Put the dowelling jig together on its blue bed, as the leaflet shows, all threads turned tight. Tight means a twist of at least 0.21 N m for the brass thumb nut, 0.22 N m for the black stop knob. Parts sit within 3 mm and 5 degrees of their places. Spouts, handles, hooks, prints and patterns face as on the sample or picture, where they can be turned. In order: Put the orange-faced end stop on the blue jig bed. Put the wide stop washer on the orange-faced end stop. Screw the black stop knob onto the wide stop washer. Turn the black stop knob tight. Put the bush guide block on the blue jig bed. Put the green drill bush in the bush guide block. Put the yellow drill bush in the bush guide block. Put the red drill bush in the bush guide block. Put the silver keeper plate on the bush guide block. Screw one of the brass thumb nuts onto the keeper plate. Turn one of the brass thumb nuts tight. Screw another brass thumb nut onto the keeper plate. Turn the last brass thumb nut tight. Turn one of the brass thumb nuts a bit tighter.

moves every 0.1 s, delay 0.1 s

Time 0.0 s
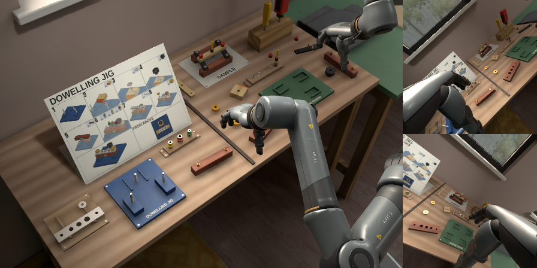C550 R601723516500600500450500587096t517487622i529606624m506607625r482607621e694685533 L536737452500600500550500413096t517513622i529394623m506393625r482393621e578716350

hold
B500500502
B501500508
B501500517
B501500526
L499500498 B502500534
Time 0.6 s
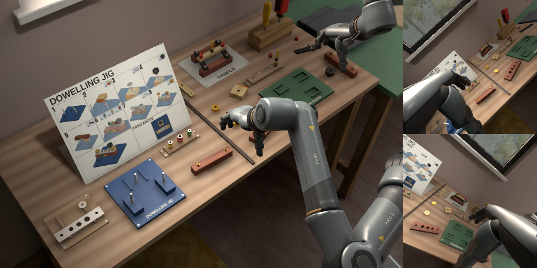C550 R599723515500600499448500585096t517487622i529606624m506607625r482607621e691685534 L536737449500600499552500414096t517513622i529394623m506393625r482393621e580716348

R499500498 B503500541
B503500548
L500500500 B503500554
B504500560
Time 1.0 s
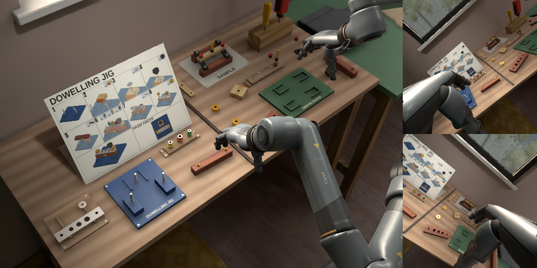C550 R588723505500600500438500579096t517487622i529606624m506607625r482607621e677685535 L533737432500600499562500421096t517513622i529394623m506393625r482393621e589716337

R500499499 B505500565
L500500499 B505500570
B504500575
B505500579
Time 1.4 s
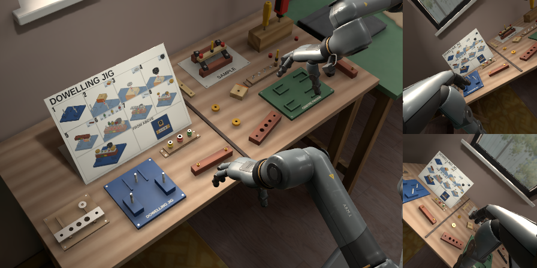C550 R572723487500600500424500565096t517487622i529606624m506607625r482607621e654685534 L532737405500600500576500435096t517513622i529394623m506393625r482393621e606716323

B505500581
B505500583
B505501584
B506501584
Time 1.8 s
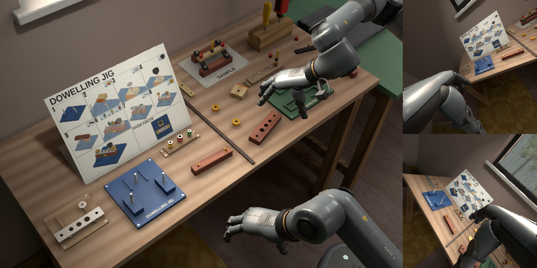C550 R558723461500600500411500545096t517487622i529606624m506607625r482607621e627685526 L539737372500600500589500455096t517513622i529394623m506393625r482393621e630716310

B506500583
B505500581
B505500579
B505500576
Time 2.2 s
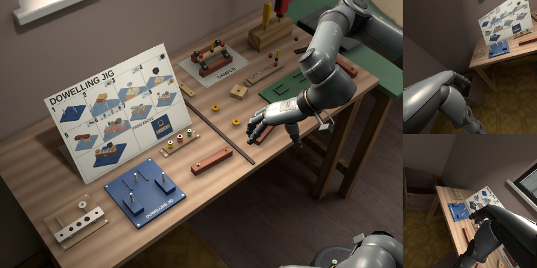C550 R551723432500600500402500522096t517487622i529606624m506607625r482607621e601685511 L554737340500600500598500478096t517513622i529394623m506393625r482393621e658716303

B505500572
B504500567
B504500562
B504500556
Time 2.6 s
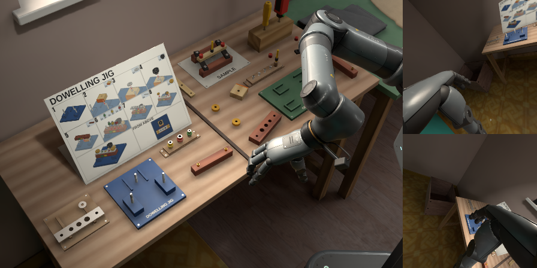C550 R551723405500600500400500500096t517487622i529606624m506607625r482607621e582685494 L574737317500600500600500500096t517513622i529394623m506393625r482393621e684716303

B503500549
R500500501 B503500542
B503500534
L499500501 B502500526
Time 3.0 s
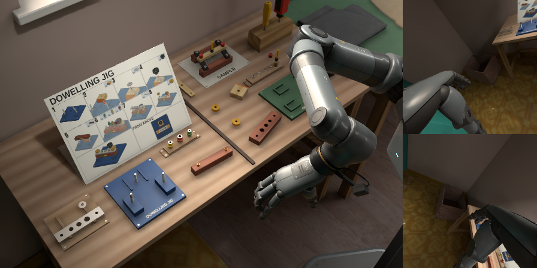C550 R554723386500600500401500484096t517487622i529606624m506607625r482607621e571685479 L591737303500600500599500515096t517513622i529394623m506393625r482393621e701716306

B501500518
R500500502 L499499501 B501500510
L499499502 B502500504
B510500500
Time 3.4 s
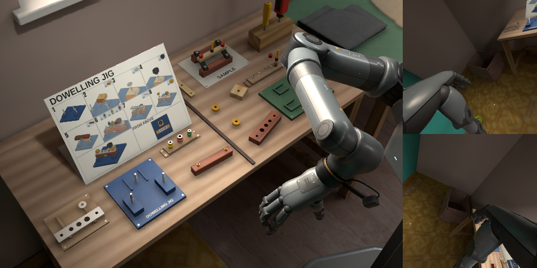C550 R556723379500600500402500479096t517487622i529606624m506607625r482607621e568685473 L598737298500600500598500521096t517513622i529394623m506393625r482393621e707716308

B523500499
L497501499 B537500500
B548500500
B556500501
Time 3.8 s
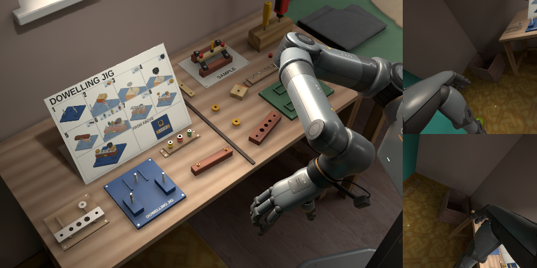C550 R548723378500600500402500479096t517487622i529606624m506607625r482607621e559685471 L590736297500600500598500521096t517513622i529394623m506393625r482393621e698716306

B560500501
B561500501
B558500501
B552500500
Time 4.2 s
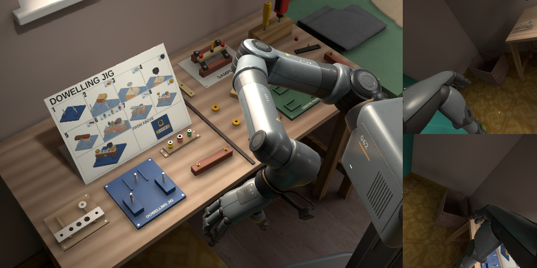C550 R522723372500600500402500479096t517487622i529606624m506607625r482607621e534685466 L563737291501600500598500521096t517513622i529394623m506393625r482393621e673716300

B542500500
B530500500
B517500500
B506500498
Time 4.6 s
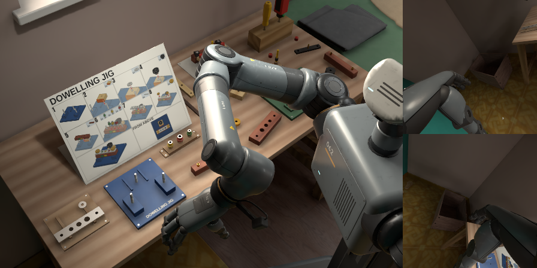C550 R502724368501600500402501479096t517487622i529606623m506607625r482607621e515685461 L544737286501600500598499521096t517513622i529394623m506393625r482393621e655716296

B501500490
B501500477
R498500501 L498500501 B503500462
B505500450
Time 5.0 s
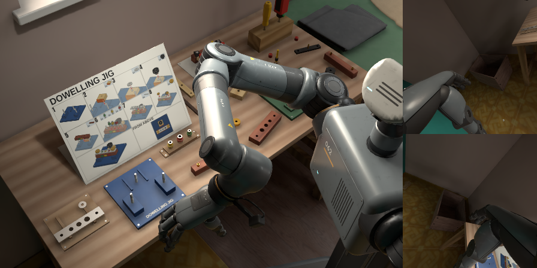C550 R502723370500600500402500481096t517487622i529606623m506607625r482607621e515685463 L541736288500600500598500519096t517513622i529394623m506393625r482393621e650716295

R496501503 B507500442
L499500502 B508500435
B508500430
B508500425
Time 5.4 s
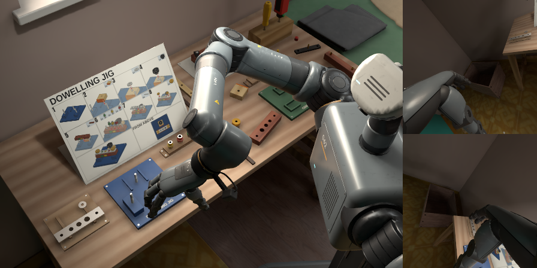C550 R492723390500600500400500498096t517487622i529606623m506607625r482607621e522685480 L517737302500600500600500502096t517513622i529394623m506393625r482393621e627716290

B508500423
B508500423
B508500424
B508500428
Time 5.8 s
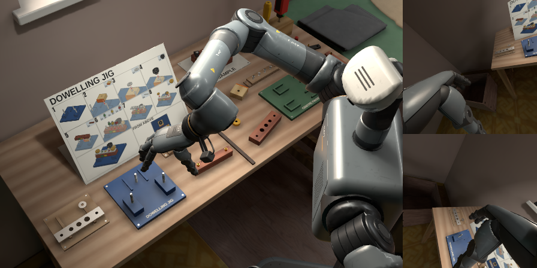C550 R486723419500600500402500520096t517487622i529606623m506607625r482607621e536685499 L491737327500600500598500479096t517513622i529394623m506393625r482393621e595716290

B507500435
B506500444
B505500453
B504500464
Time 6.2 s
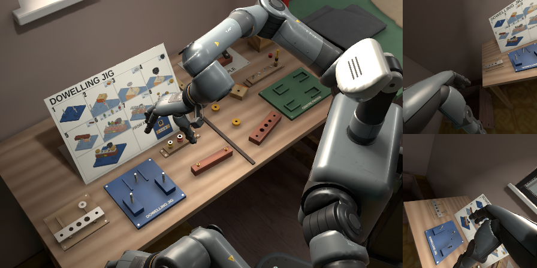C550 R487723444500600499408500539096t517487622i529606623m506607625r482607621e551685513 L473737354500600499592499460096t517513622i529394623m506393625r482393621e568716297

B503500476
R500500498 L501499498 B502500489
hold
hold
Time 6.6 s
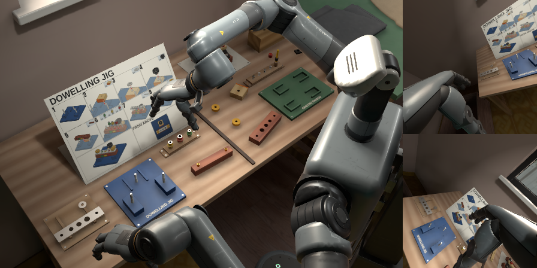C550 R488723454500600499412500547096t517487622i529606623m506607625r482607621e558685517 L467737365500600499588499453096t517513622i529394623m506393625r482393621e557716301

hold
L500500500
hold
hold
